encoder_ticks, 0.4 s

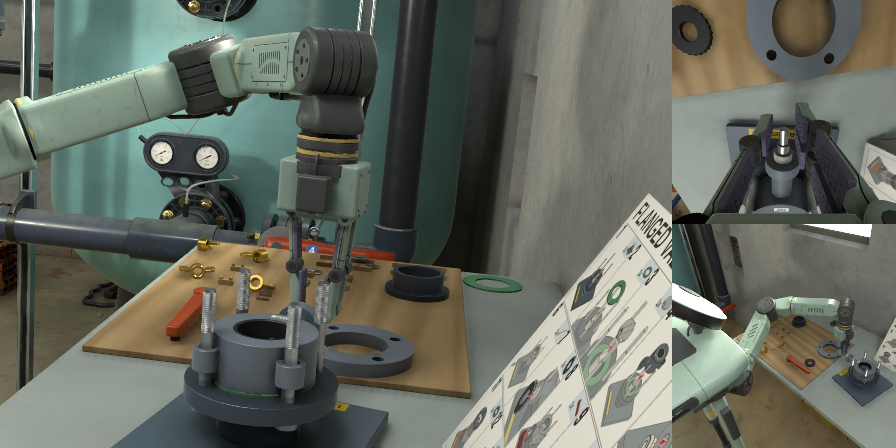R joints -31 110 85 91 69 93 -143, 733 -160 103, 0 -1 -100, 99 -15 1, 24. Torso joints 582. Base. Camera 836 -1078 376, -9 97 -20, 99 11 8
1696,3305,3017,3080,2835,3111,424,24,582,0,0,2048

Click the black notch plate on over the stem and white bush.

1611,3291,2992,3159,2841,3110,532,64,582,0,0,2048
